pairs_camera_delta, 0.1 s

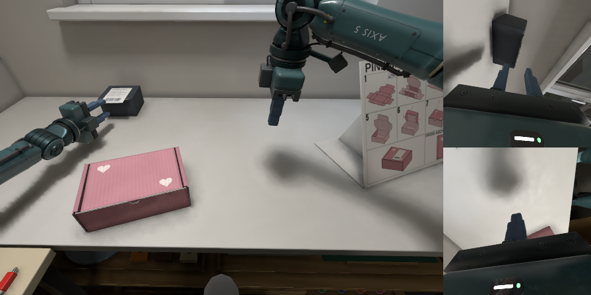R 114 -62 466, -4 76 65, -8 65 -76, 0. L -377 -124 678, 23 -56 80, 0 -82 -57, 33. Base. Head 0 40. Camera 422, 0 -77 -64

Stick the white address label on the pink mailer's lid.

R: position x=+0 y=+0 z=+0 | L: position x=+1 y=-7 z=+13 rotation rx=+0.0 ry=+2.2 rz=+1.2 | base forward=+0 left=+0 turn_left=+0.0
